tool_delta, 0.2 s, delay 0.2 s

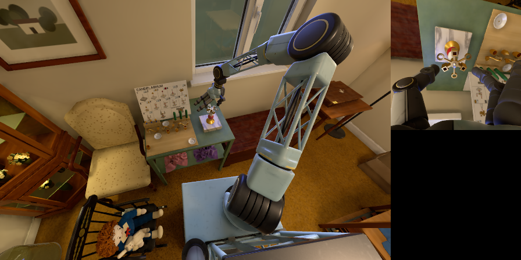R 127 729 751, -11 99 4, -93 -9 -35, 76, tips 0 -51 176, 30 124 157, 0 48 178, -30 125 157. Base. Head -7 54. Camera 1740, 0 81 58, 100 0 0

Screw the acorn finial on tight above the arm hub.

R493600503502504486469t500517500m500483500r500500500 B500500500
